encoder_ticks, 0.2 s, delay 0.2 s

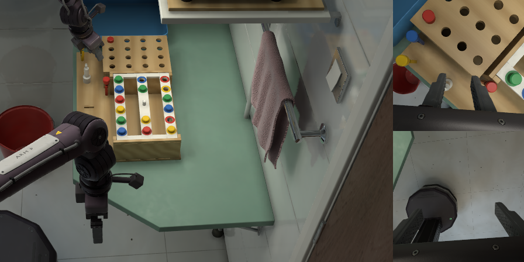R joints 140 61 -133 117 -82 20 138, 419 -308 1063, 0 0 -100, 0 -100 0, 110. L joints 70 87 -92 116 -61 -28 152, 408 430 883, 27 21 -94, 62 -79 0, 37. Torso joints 759. Base. Camera 446 -1114 2317, 14 64 -76, 99 -10 9
3640,2741,531,3375,1115,2279,3623,110,2850,3042,1002,3371,1351,1727,3777,37,759,0,0,2048

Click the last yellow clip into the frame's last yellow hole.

3639,2739,531,3373,1116,2279,3623,110,2810,3179,985,3386,1423,1749,3765,37,759,0,0,2048
